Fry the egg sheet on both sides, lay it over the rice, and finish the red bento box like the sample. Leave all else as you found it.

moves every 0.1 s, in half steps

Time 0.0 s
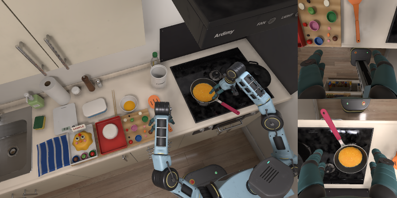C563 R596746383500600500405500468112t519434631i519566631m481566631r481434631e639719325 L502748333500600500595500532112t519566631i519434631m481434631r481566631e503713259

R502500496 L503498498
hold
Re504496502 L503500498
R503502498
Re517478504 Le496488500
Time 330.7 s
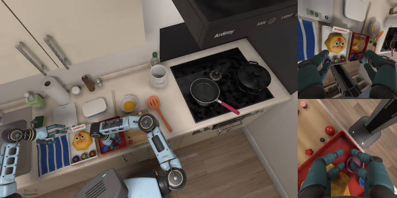C563 R428787314531594487461500408015t518484631i519516631m481514631r481486631e486716322 L356740318547585524575447539086t519551631i519449631m481449631r481551631e333715231

R502460499t500501500
R507452503500504500500
R529454524496526498500
R556462553493552497500t500501500i500499500e560486522
R581478579490576495500e587496527
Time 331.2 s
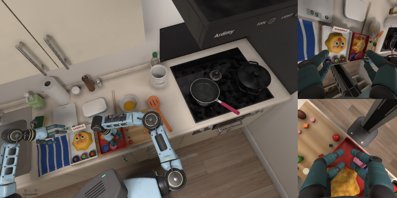C563 R432778318530594482450499414013t518485631i519515631m481514631r481486631e491713324 L355740317547585524575447539086t519551631i519449631m481449631r481551631e333715231

R594490592488590496500e602502524
R600498598487596494500e600506518
R600498598489596493500
R601498595489596493500
R600502594489594493500
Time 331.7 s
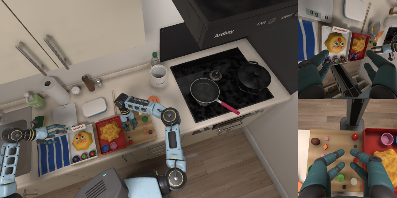C563 R454777340509589456404497474012t518486631i519514631m481514631r481486631e513713327 L356740318547585524575447539086t519551631i519449631m481449631r481551631e333715231

R599506592489592493500
R592514585490584495500
R566526558493560497500
R536536532498532497500
R512528509499512498500e499506498
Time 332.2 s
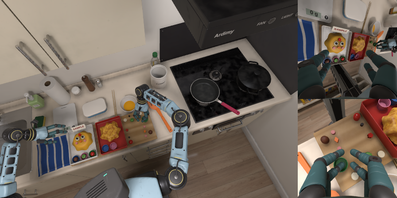C563 R468782354489586451402500522012t518486631i519514631m481514631r481486631e526718326 L356740318547585524575447539086t519551631i519449631m481449631r481551631e333715230

R503514501e494500499
hold
hold
hold
hold
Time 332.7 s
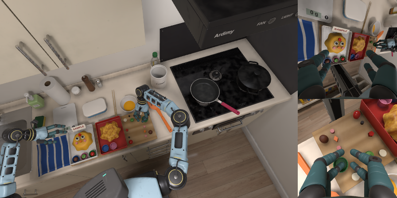C563 R468783354489586451402500522012t518486631i519514631m481514631r481486631e526718326 L356740318547585524575447539086t519551631i519449631m481449631r481551631e332714230

hold
R502504499
R501510502
R503518501
R503522501
R502522499
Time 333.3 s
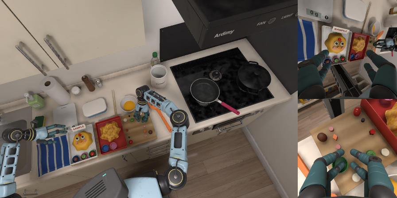C563 R468786355489586451402500522012t518486631i519514631m481514631r481486631e525719326 L356740318547585524575447539086t519551631i519449631m481449631r481551631e333714230

R502518499
hold
hold
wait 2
Rt500505500i500496500m500495500r500505500
hold
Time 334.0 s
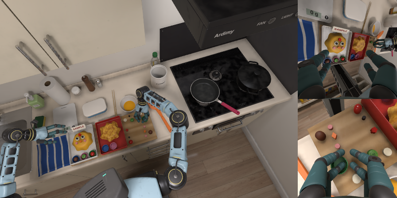C563 R468788355489586451402500522008t518488631i519512631m481512631r481488631e524720326 L356740318547585524575447539086t519551631i519449631m481449631r481551631e332714230

Rt500505500i500496500m500495500r500505500
Rt500505500i500496500m500494500r500505500
Rt500505500i500496500m500494500r500505500
Ri500496500r500505500
R501496497i500496500m500500499r500500499
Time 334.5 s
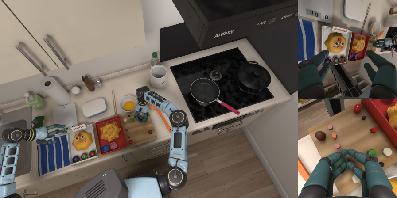C563 R468788355489586451402500522000t518494631i519508631m481508632r481492632e524720326 L356740318547585524575447539086t519551631i519449631m481449631r481551631e333714230

R502492496t500502498i500497498m500494497r500505497
R502478496t500503498i500496498m500493497r500507497
R503460498
R502456499
R502470499
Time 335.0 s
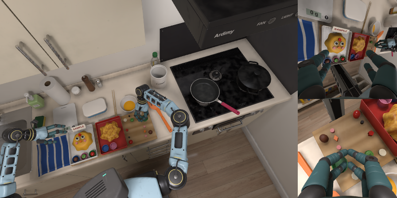C563 R468782355489587451402500522000t518495630i519507631m481507631r481493632e526718326 L356740318547585524575447539086t519551631i519449631m481449631r481551631e333714230

hold
R502498496500500500500
hold
hold
hold
R502476499
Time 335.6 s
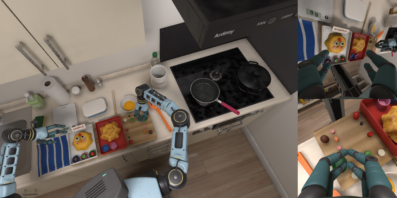C563 R468781355489587451402500522000t518495630i519507631m481507632r481493632e526718326 L356740318547585524575447539086t519551631i519449631m481449631r481551631e333714230

R497456495500504500500
R476444472500522500500e521470496 Le500502504
R450446446500542500500
R426464421500562500500
R412480406500574500500
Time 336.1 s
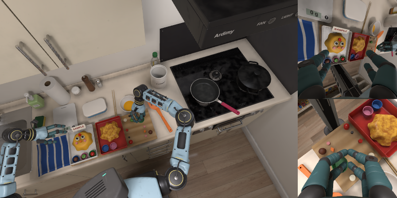C563 R463772350482587454407500536000t518495630i519508631m481507632r481493632e532713325 L356740318547585524575447539086t519551631i519449631m481449631r481551631e333714230

R405492399498582501500e535486488
R403496395499584503500e523478491 Le498500504
R402500394499586503500
R404504397499582503500
R421528413498568504500
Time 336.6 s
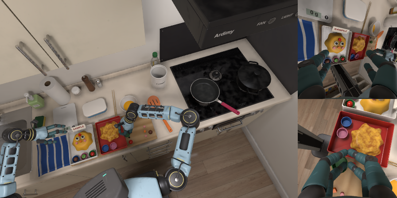C563 R439771327459588476449500586000t518495630i519508631m481507632r481493632e535708324 L356740318547585524575447539086t519551631i519449631m481449631r481551631e333714230

R440554433499550506500
R466572460499530506500
R486574481e475522508
R499556494e480520505
R502536496
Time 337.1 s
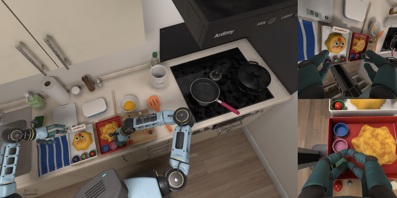C563 R431784319452587485470500596000t518495630i519508631m481507632r481493632e529709326 L356740318547585524575447539086t519551631i519449631m481449631r481551631e333714231

R503516498
R503506498500500500500
hold
R502500499
hold
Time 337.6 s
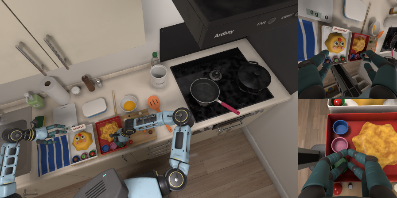C563 R431787319452587485470500596000t518495630i519507631m481507632r481493632e528710326 L356740318547585524575447539086t519551631i519449631m481449631r481551631e333714231

Rt500502499i500497498
Rt500499500i500499499m500497498r500503498
Rt500494500i500504500m500503499r500497499
Rt500492501i500507501m500506500r500494500
Ri500506501m500507500r500493500
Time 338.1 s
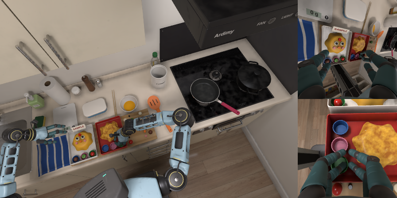C563 R431787319452587485470500596008t518488631i519512631m481511631r481489631e528710326 L356740318547585524575447539086t519551631i519449631m481449631r481551631e333714231

Rm500505500r500495500
Rm500502500r500498500
hold
R503498498
R503490498
R503478498
R502466499
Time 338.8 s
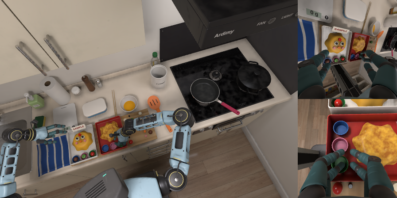C563 R431785318452587485470500596012t518486631i519514631m481514631r481486631e529709326 L356740318547585524575447539086t519551631i519449631m481449631r481551631e333714231

R506456501
R526454505500496500500
R555458513500494500500
R588472521500492500500e583496470
R610486526500490500500
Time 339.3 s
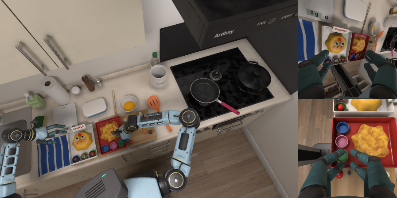C563 R438777321453587484468500595012t518486631i519514631m481514631r481486631e538707323 L356740318547585524575447539086t519551631i519449631m481449631r481551631e333714231

R624496530500488500500
R628500532500486500500
R628500532499486498500
R625502531499486498500
R622506531499486498500e567514440
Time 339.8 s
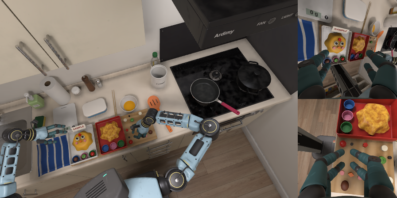C563 R465776328454586480459499591012t518486631i519514631m481514631r481486631e559711310 L356740318547585524575447539086t519551631i519449631m481449631r481551631e333714231

R613512527499488498500e552510447
R580524519
R546532510
R518528503
R506514501502498499500
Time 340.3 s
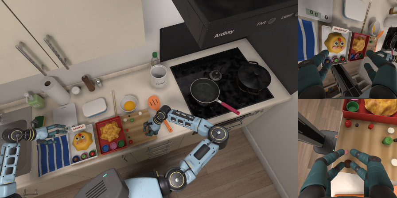C563 R481781332455586477455500589012t518486631i519514631m481514631r481486631e567713303 L356740318547585524575447539086t519551631i519449631m481449631r481551631e333714230

hold
hold
R501498497500500500500
hold
R501500497
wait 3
Rt500495500i500505500m500505500r500495500
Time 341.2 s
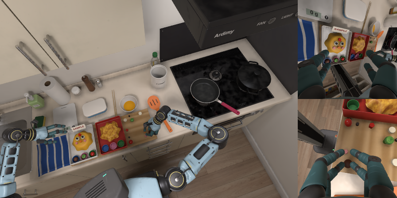C563 R481781332455587477454500589012t518486631i519514631m481514631r481486631e567713303 L356740318547585524575447539086t519551631i519449631m481449631r481551631e333714230

Rt500487500i500513500m500513500r500487500
Rr500488500
hold
hold
hold
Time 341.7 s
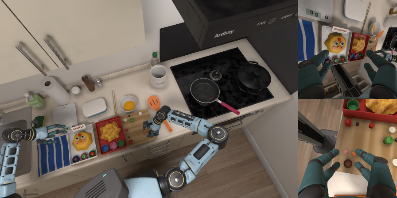C563 R481781332455587477454500589037t518473632i519527631m481527631r481473631e567713303 L356740318547585524575447539086t519551631i519449631m481449631r481551631e333714230

R502500499
R502504499
R502512499
R502520499
R500526500
R500524500
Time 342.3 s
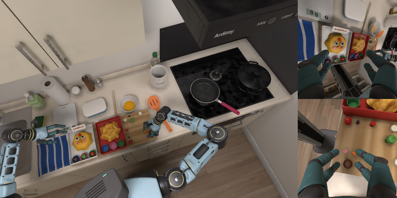C563 R481784332455587477454500589037t518473632i519527631m481527631r481473631e566714303 L356740318547585524575447539086t519551631i519449631m481449631r481551631e333714230

R502520499
R502512499
hold
hold
hold
Rt500506500i500494500m500494500r500505500
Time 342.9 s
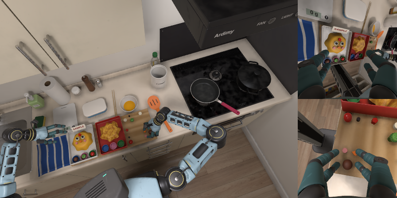C563 R481787332455587477454500589037t518473632i519527631m481527631r481473631e566715304 L356740318547585524575447539086t519551631i519449631m481449631r481551631e333714230

hold
Rt500506500i500494500m500494500r500505500
Rt500505500i500494500m500494500r500505500
Rr500505500
Rt500504498i500494498m500494498r500506498
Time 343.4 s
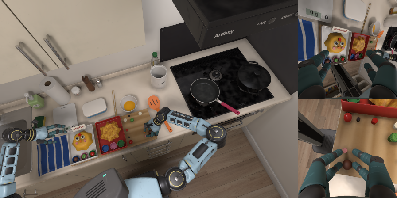C563 R481787332455587477454500589021t518482632i519519631m481519632r481480631e566715304 L356740318547585524575447539086t519551631i519449631m481449631r481551631e333714230

Rt500501500i500499500m500498500r500503500
Rm500498500r500503500
Rm500498500r500504500
Rm500497499
R502498499r500504499
R502494499m500496499r500504499
R502484499
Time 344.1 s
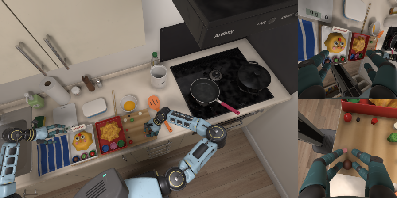C563 R481786332456587477454500589019t518483631i519518631m481519632r481481632e566715304 L356740318547585524575447539086t519551631i519449631m481449631r481551631e333714230

R501468497m500496499r500505499
R501456497
R501462497m500495499
Rr500505499
Rm500495498r500505498
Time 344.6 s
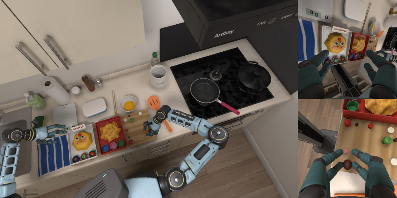C563 R481780332456587477454500589019t518483631i519518631m481518632r481482632e567714302 L356740318547585524575447539086t519551631i519449631m481449631r481551631e333714230

Rm500495498
hold
hold
Rm500494499r500505498
hold
R499500498m500494498
